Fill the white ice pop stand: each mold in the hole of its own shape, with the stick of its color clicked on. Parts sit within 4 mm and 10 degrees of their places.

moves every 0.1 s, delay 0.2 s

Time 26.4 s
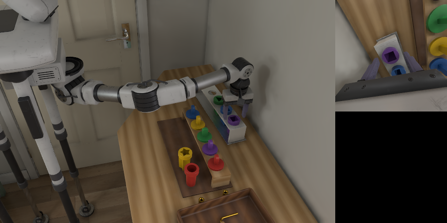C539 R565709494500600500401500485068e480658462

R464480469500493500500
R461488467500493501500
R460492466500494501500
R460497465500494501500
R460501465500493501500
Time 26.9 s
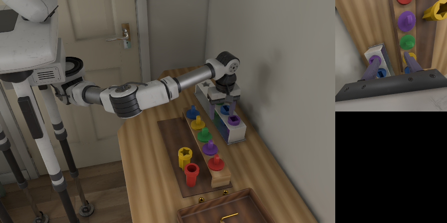C539 R549697480501600499403501475068e465650445

R460504465500493501500
R461508465500494501500
R461512466500494501500
R464517469500494501500
R470521474500494500500
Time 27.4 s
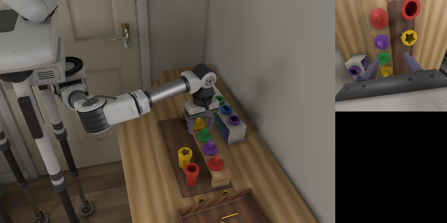C539 R525698460500600500407500462068e443650428

R478523481500495500500
R488520489500497501500
R496514496
R499507499
R500502499500500500500
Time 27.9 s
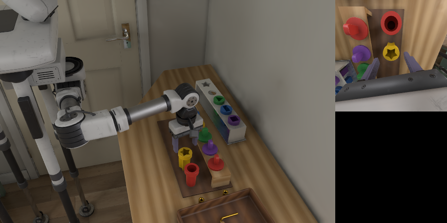C539 R513708449500600500411500454068e427656419

hold
hold
R500509501
R501517501
R501516500
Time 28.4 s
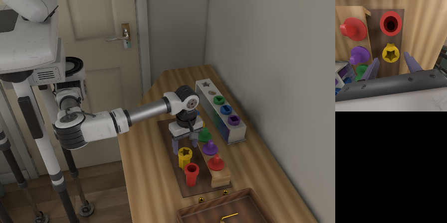C539 R513710449500600500411500454068e427657419

R500510500
R500505500
hold
R500500500
hold
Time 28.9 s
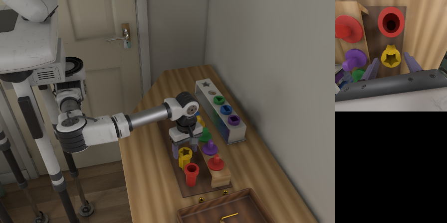C539 R513716449500600500411500454068e427660418

R500499500500500500476
R500500500
hold
hold
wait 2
R500498500
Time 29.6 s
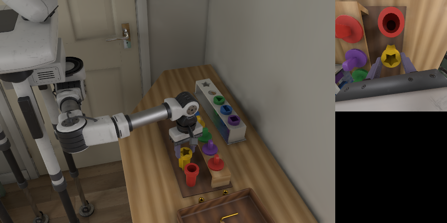C539 R513716449500600500411500454051e427660418

R500489500500500500494
R500477501
R501463504500502500500
R502454510500503500500
R505453520500503500500
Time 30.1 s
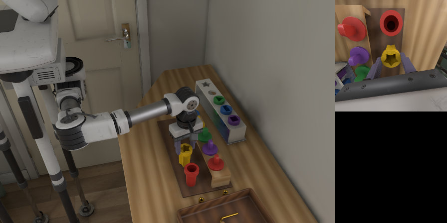C539 R513709450500600500411500455050e427657419

R507458529500503500500
R510466538500503500500
R511473544500503500500
R512479547500503500500
R513484549500503500500
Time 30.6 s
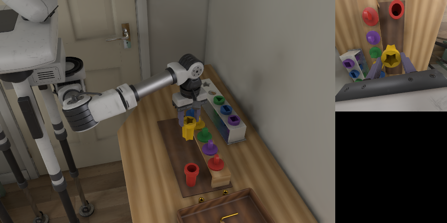C539 R517687464500600500408500460050e434645425

R513488550501503500500e527486524
R513490551501503500500
R513492551500503499500e532498526
R514495551500502499500e535507526
R514497551501503500500
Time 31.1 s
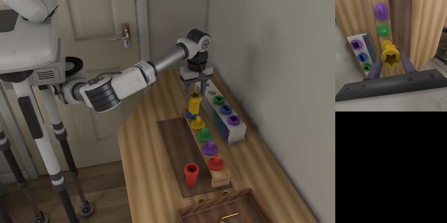C539 R524679488500600500406500465050e450637438

R513499552500503500500
R513500552500503499500
R514501552501503499500
R514504551501503500500
R514506551500503500500
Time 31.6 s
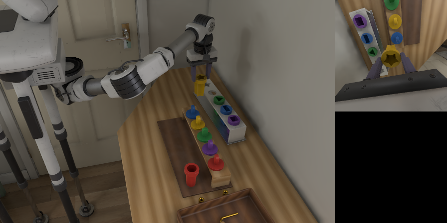C539 R532678519500600500404500471050e467638455

R513508551500503499500
R513510550500503499500
R513514549501503500500
R513517547501503500500
R511522540
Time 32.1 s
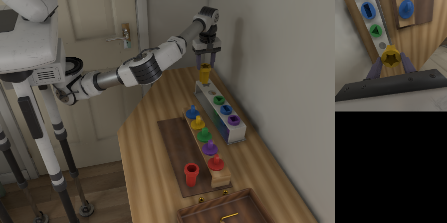C539 R538682544500600499403500476050e479640477

R508525531500502499500
R506522518
R503516508
R501508502501501500500
hold
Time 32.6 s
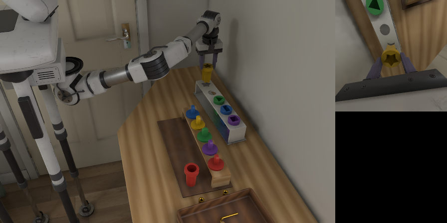C539 R544694563500600499402500480050e486646494

R500500500500500500500
hold
hold
R499504500
R499510500
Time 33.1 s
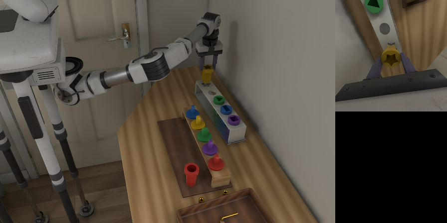C539 R544696564500600500402500481050e486647494

R499519499
R500527499
R500531500
R501531500
R501524500
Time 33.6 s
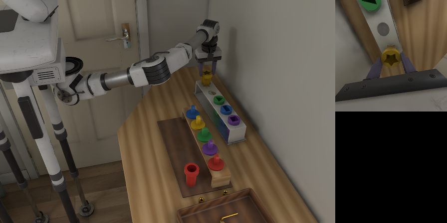C539 R543705564500600500402500481050e487651492

R500517500
R500510500
R500506500
R500503500
hold
